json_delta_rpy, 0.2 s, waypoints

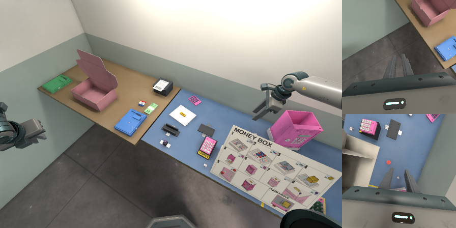R 607 -514 206, 15 13 -98, 90 -44 8, 40. L 515 504 291, 43 25 -87, 52 -86 0, 20. Base. Camera 131 -8 857, 63 -7 -78, -10 -99 0

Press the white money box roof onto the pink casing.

{"right": {"position": {"x": 58.4, "y": 118.0, "z": -38.9}, "rotation": {"roll": 4.3, "pitch": -2.7, "yaw": -5.1}}, "left": {"position": {"x": 0.5, "y": -0.3, "z": 0.0}}, "base": {"forward": -0.1, "left": 0.2, "turn_left": 0.1}}
